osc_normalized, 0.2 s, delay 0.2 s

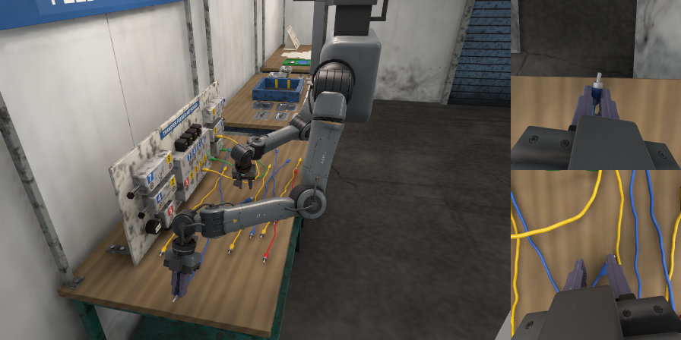R 373 28 74, 5 -37 -93, -99 -13 0, 33. L 424 624 68, 6 39 -92, 99 -15 0, 14. Base. Camera 37 1250 871, 20 -85 -49, -97 -22 -2

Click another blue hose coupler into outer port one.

[-0.003, -0.036, -0.003, 0.000, 0.000, 0.000, 0.29, 0.001, -0.038, 0.003, 0.000, 0.000, 0.000, 0.99, -0.001, 0.034, 0.000]
